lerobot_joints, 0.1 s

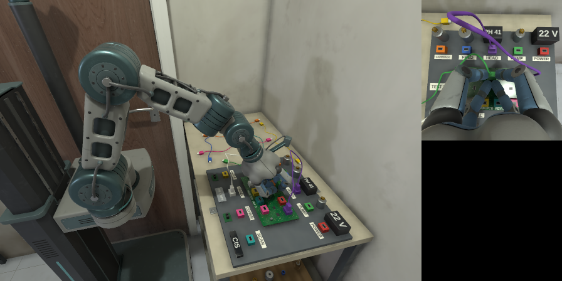R joints 78 -77 14 117 -1 20 134, 562 -164 62, 49 1 -87, -60 -72 -35, 13, tips 0 -21 156, 21 0 157, 0 11 155, -12 0 154. Torso joints 543. Base. Camera 295 -598 562, 14 82 -56, 98 -20 -5
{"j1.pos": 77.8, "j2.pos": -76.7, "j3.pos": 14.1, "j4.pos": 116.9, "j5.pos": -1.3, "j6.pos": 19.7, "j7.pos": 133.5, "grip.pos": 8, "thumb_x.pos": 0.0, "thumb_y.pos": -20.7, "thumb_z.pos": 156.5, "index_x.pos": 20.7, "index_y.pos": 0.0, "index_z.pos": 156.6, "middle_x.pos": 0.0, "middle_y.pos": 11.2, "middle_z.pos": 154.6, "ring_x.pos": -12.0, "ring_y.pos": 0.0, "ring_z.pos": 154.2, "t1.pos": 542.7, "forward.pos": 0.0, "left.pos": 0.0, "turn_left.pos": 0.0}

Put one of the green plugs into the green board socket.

{"j1.pos": 77.6, "j2.pos": -76.3, "j3.pos": 14.7, "j4.pos": 116.7, "j5.pos": -1.7, "j6.pos": 19.1, "j7.pos": 133.4, "grip.pos": 0, "thumb_x.pos": 0.0, "thumb_y.pos": -16.5, "thumb_z.pos": 154.9, "index_x.pos": 13.2, "index_y.pos": 0.0, "index_z.pos": 153.3, "middle_x.pos": 0.0, "middle_y.pos": 9.7, "middle_z.pos": 154.1, "ring_x.pos": -10.9, "ring_y.pos": 0.0, "ring_z.pos": 153.5, "t1.pos": 542.7, "forward.pos": 0.0, "left.pos": 0.0, "turn_left.pos": 0.0}
